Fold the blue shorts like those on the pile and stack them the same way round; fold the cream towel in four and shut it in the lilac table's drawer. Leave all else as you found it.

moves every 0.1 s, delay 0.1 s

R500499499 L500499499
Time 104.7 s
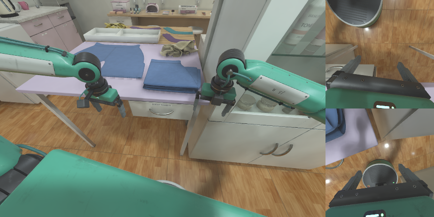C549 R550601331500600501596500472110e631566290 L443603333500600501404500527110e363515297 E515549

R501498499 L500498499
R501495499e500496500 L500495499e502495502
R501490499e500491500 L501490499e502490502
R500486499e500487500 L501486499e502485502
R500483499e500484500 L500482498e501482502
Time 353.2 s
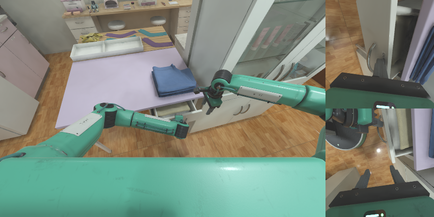C556 R562644344499600500484500599060e641575296 L522684352501575566501434575000e433616318 E500556

L491499534e496491506
L492499531
L494499526
L495499522
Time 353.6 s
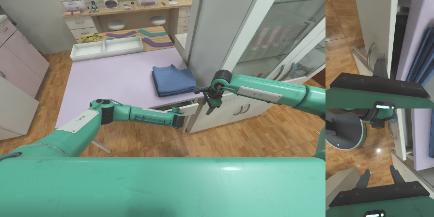C556 R562644344499600500484500599060e641575295 L519684364501575566501434575000e431613320 E500556

L495499519
L496499517
L497499514
L498499511
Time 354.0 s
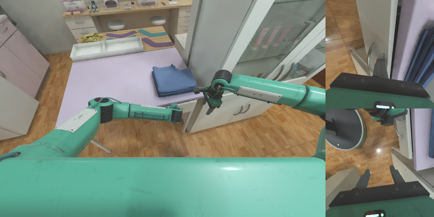C556 R562644344499600500484500599060e641575295 L517684371501575566501434575000e430612321 E500556

L499499508
hold
hold
hold
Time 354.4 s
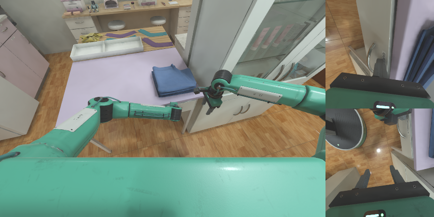C556 R562644344499600500484500599060e641575295 L517684372501575567501433575000e430612321 E500556

L499499506
L499499508
L499499507
hold
L500499503
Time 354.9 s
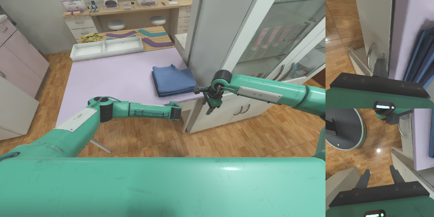C556 R562644344499600500484500599060e641575295 L516684374501575567501433575000e430611321 E500556

hold
L500499504
L499499506
L499499508
L499499507
hold
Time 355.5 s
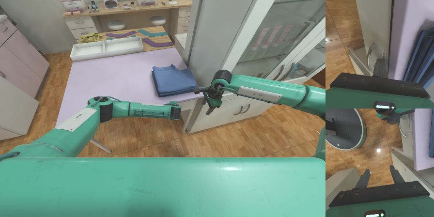C556 R562644344499600500484500599060e641575296 L516684375501575566501434575000e430611321 E500556

hold
L499499508
L498499510
L498499511
hold
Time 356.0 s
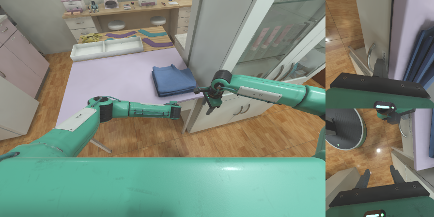C556 R562644344499600500484499599060e640575296 L516684375501575566501434575000e430611322 E500556

hold
R500499499500500500505 L499484493e496493504
R501499498500500500510 L499470475502500500515e490491505
R501498496 L498467460500500500500e487493503
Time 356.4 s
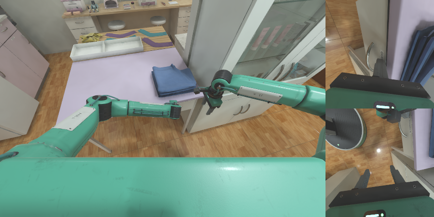C556 R562644343499600500484500599070e641575294 L516677370501575566501434575004e427609322 E500556

R501497495500500499505 L492471458497500500530e486495501
R501496496 L485475459495500501500e482495500
R500497497500500500505 L479478459494499500518e479496498
R501498497 L475481462494499500500e476496497
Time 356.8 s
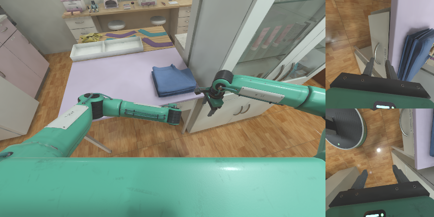C556 R563643342499600500484500599080e641575294 L511667353501579562500438579052e419607322 E500556

R501498496500500500505 L473481465494499500510e475495497
R501498496 L471482468493498500500
R501498497500500500505 L470482471492498500509
R501498497 L468483472492498501500
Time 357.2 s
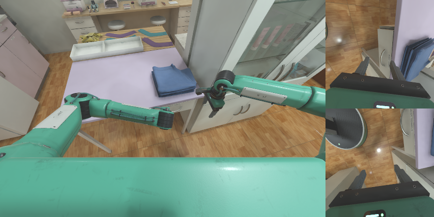C556 R564643341499600500484500599090e642574293 L499659340500584554499446584071e408604320 E500556

R501498496500500500505 L466483472492498500510
R501498496 L464483473492498500500
R501498497500500500505 L461484474492498500510
R501498497 L460485476492499500500e461485486
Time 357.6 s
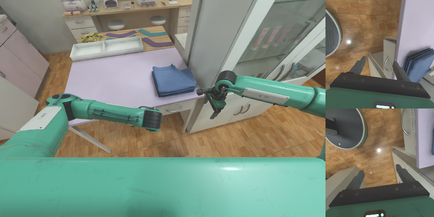C556 R565642340499600500484500599100e643574291 L484652329499590544496456590091e393601316 E500556

R501498496500500499505 L458486477492499500510
R501498496 L456485479492498500500
R501498497500500500505 L453486481492498500509
R501497497 L451487484492498500500
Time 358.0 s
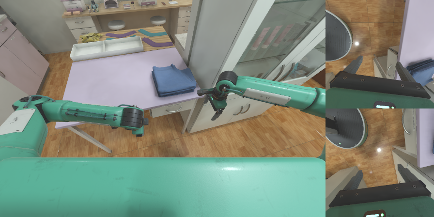C556 R566642339500600500484500599110e644574291 L466646320499594533495467594110e374593306 E500556

R501498496 L454488486493498500500
L471493491496499500500
hold
R501499500 L499500500
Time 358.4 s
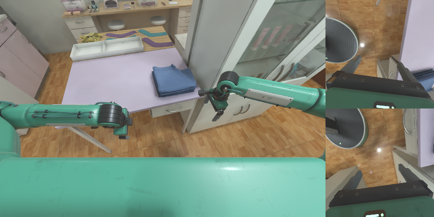C556 R566641338499600500484500599110e645574290 L453642317499596527493473596110e362587296 E500556

hold
L500499499
hold
hold
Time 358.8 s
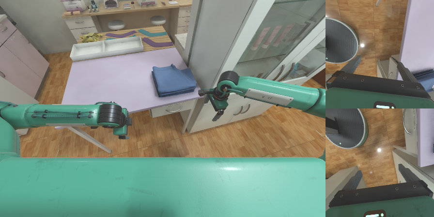C556 R566641338499600500484500599110e645573290 L453642316498596527493473596110e362587296 E500556

L501500499
hold
hold
R499499498
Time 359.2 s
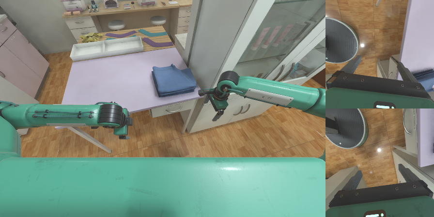C556 R566641338499600500484500599110e645573290 L453643316498596527493473596110e362587296 E500556

hold
hold
hold
hold
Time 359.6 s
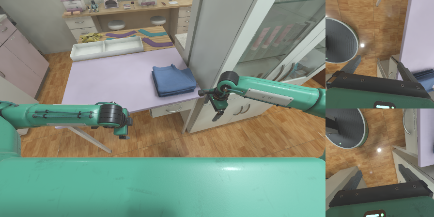C556 R566641338499600500484500599110e645574290 L453643316498596527493473596110e362587296 E500556

hold
hold
hold
hold
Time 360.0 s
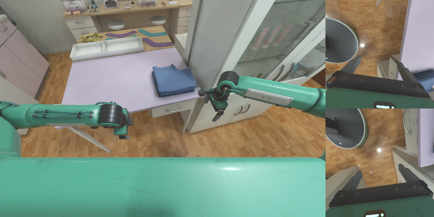C556 R566641338499600500484500599110e645574290 L453643316498596527493473596110e362587296 E500556

hold
hold
hold
hold
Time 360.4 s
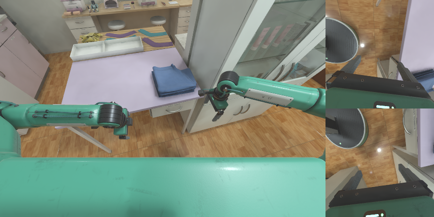C556 R566641338499600500484500599110e645574290 L453643316498596527493473596110e362587296 E500556

done
